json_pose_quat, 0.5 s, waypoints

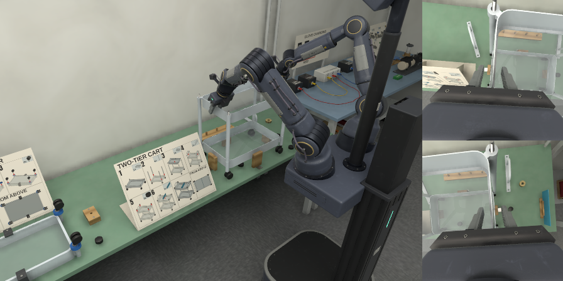R 578 -129 1050, 47 0 -88, 0 -100 0, 40. L 577 244 1049, 48 0 -88, 0 -100 0, 40. Base. Camera -529 1108 1791, 67 -51 -55, -61 -79 -1
{"right": {"position": [0.578, -0.129, 1.050], "rotation": [0.001, -0.970, 0.001, -0.241], "gripper": 0.040}, "left": {"position": [0.577, 0.244, 1.049], "rotation": [0.001, -0.970, 0.002, -0.245], "gripper": 0.040}, "base": [0.000, 0.000, 0.000]}

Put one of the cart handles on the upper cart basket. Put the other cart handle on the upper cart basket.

{"right": {"position": [0.580, -0.145, 1.093], "rotation": [0.000, -0.968, 0.001, -0.249], "gripper": 0.045}, "left": {"position": [0.582, 0.252, 1.091], "rotation": [0.004, -0.967, -0.011, -0.254], "gripper": 0.045}}
